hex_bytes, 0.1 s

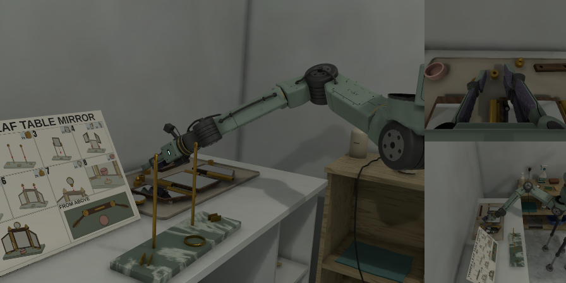R -176 361 1309, -71 55 45, 53 0 85, 35. Base. Camera 428, 1 21 98, 100 -5 0

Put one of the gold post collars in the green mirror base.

7EB7FC855800800800B5B800800800
